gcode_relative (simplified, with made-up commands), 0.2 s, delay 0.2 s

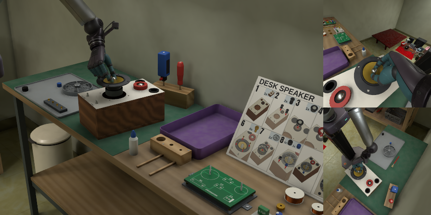R 506 -211 195, 25 -44 -86, -86 -51 1, 8, tips 19 30 125, 19 61 126, 6 45 63, -10 43 56, -22 42 51. Base. Camera -424 -1495 821, 62 66 -43, 73 -68 1

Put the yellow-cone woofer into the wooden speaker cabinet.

G91 G1 X0.0 Y0.3 Z-10.1 A0.0 B0.0 C0.0 S0.0
M100 (thumb) -1.4 -0.1 1.0
